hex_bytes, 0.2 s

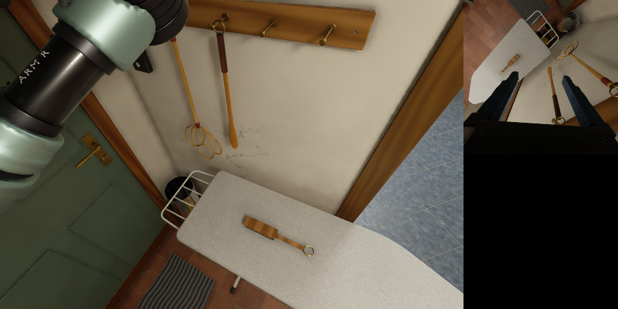R -205 198 538, 2 100 0, -24 1 97, 80. Camera 1788, -7 77 63, 100 9 0

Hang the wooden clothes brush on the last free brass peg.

76B73F9DA89C72A5F9000
